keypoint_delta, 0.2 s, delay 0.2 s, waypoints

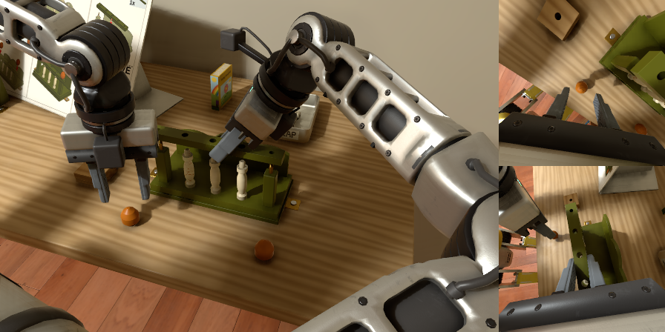R -31 359 486, -55 82 17, 30 0 95, 21. L -171 408 442, 0 100 0, 99 0 14, 46. Base. Camera 471, 1 63 78, 100 -2 0

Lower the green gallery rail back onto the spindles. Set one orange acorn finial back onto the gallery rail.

R500510502507499520494499480 L500499499501500501501501501 B499500500
